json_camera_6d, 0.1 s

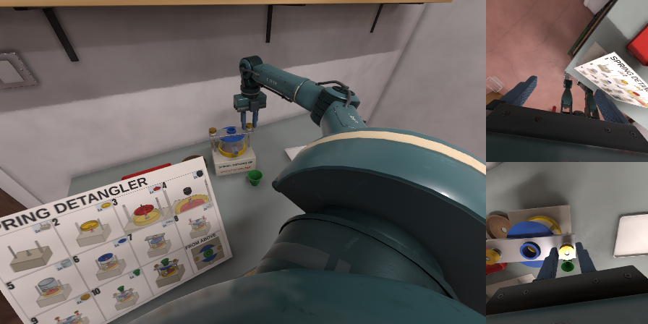R 24 -145 724, -1 75 66, 93 -23 28, 34. L -482 115 114, 0 75 66, 63 -52 58, 110. Base. Head -51 41. Camera 552, 0 -75 -66
{"right": {"position": [0.024, -0.145, 0.724], "rotation": [-0.364, -0.616, 0.699, 0.931, -0.234, 0.279], "gripper": 0.034}, "left": {"position": [-0.482, 0.115, 0.114], "rotation": [-0.779, -0.415, 0.470, 0.627, -0.516, 0.584], "gripper": 0.110}, "base": [0.000, 0.000, 0.000], "head": [-0.893, 0.724]}

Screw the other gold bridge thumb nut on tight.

{"right": {"position": [0.024, -0.145, 0.724], "rotation": [-0.753, -0.435, 0.493, 0.658, -0.491, 0.571], "gripper": 0.034}, "left": {"position": [-0.482, 0.115, 0.114], "rotation": [-0.779, -0.415, 0.470, 0.627, -0.516, 0.584], "gripper": 0.110}, "base": [0.000, 0.000, 0.000], "head": [-0.890, 0.722]}
